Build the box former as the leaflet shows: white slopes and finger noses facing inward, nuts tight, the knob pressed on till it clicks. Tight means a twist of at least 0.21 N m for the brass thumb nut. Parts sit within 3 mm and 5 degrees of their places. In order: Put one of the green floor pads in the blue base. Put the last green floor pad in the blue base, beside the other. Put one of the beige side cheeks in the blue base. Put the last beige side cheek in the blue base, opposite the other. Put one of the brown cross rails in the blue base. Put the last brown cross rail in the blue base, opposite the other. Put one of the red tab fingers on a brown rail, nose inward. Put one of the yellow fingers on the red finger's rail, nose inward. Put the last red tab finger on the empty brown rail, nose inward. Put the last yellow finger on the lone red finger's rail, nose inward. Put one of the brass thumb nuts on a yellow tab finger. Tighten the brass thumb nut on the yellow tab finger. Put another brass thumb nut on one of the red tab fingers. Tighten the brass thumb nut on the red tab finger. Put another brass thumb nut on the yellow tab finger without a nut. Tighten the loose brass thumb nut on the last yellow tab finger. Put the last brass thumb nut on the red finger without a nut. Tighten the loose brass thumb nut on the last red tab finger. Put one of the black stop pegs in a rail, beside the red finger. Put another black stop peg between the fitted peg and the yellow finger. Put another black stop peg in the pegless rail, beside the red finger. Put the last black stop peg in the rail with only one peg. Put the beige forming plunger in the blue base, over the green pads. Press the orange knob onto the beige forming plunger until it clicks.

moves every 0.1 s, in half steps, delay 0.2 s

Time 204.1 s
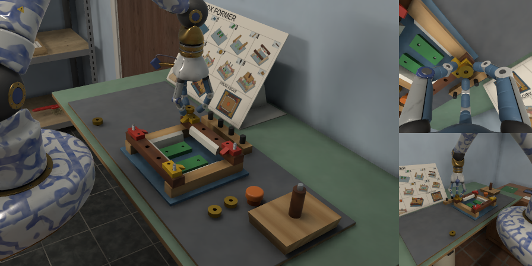C531 R495630496499600503553498585035t500474647i522513646m478513646e430525470

R500500500500388498500
R500500502500388498500
R500498500500390498500e518490477
R500498500502390498500
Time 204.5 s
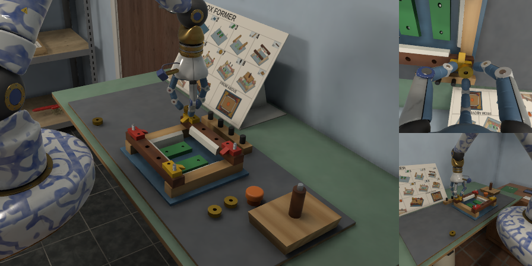C531 R495630496499600502471497596035t500474647i522513646m478513646e435522465

R498500500502390498500
R500500500500390498500e518492479
R500498500500390498500
R500500500500400498500
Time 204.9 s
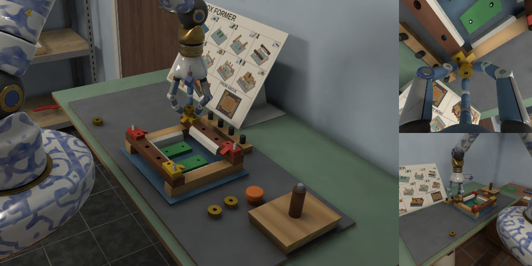C531 R495630496499600503410498543035t500474647i522513646m478513646e440520459

R500500500502416498500
R500498500502450498500e516496481
hold
hold
